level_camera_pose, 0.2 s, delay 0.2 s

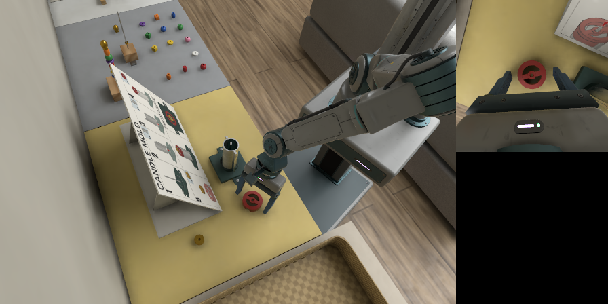R 104 853 361, -22 93 -29, -79 0 61, 88. Camera 873, 3 85 52, 100 -4 0
R526713340478593471421500561088

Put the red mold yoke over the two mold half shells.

R526713340478593471421500561045
